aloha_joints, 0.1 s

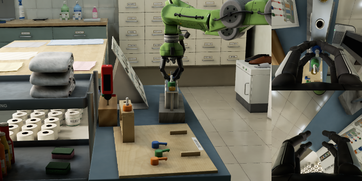R joints 34 -4 46 70 119 149 34, 433 -436 170, 0 0 -100, 63 78 0, 30, tips 19 -23 146, 18 23 147, -18 23 147, -18 -23 147. L joints -42 4 69 19 143 113 -169, 444 -133 147, 0 0 -100, -99 -11 0, 0, tips 20 5 145, 18 -7 145, -18 -6 145, -18 8 145. Torso joints 798. Base. Camera 433 1471 519, 9 -96 -26, -100 -9 -1
[-0.739, 0.073, 1.207, 0.334, 2.491, 1.975, -2.945, 0.00, 0.020, 0.005, 0.145, 0.018, -0.007, 0.145, -0.018, -0.006, 0.145, -0.018, 0.008, 0.145, 0.593, -0.064, 0.807, 1.229, 2.079, 2.596, 0.595, 0.24, 0.019, -0.023, 0.146, 0.018, 0.023, 0.147, -0.018, 0.023, 0.147, -0.018, -0.023, 0.147, 0.798, 0.000, 0.000, 0.000]

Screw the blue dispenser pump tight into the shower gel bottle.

[-0.739, 0.072, 1.207, 0.336, 2.493, 1.973, -2.944, 0.00, 0.019, 0.012, 0.145, 0.018, -0.011, 0.144, -0.018, -0.010, 0.144, -0.018, 0.010, 0.144, 0.594, -0.064, 0.806, 1.229, 2.079, 2.595, 0.596, 0.24, 0.019, -0.023, 0.146, 0.018, 0.023, 0.147, -0.018, 0.023, 0.147, -0.018, -0.023, 0.147, 0.798, 0.000, 0.000, 0.000]
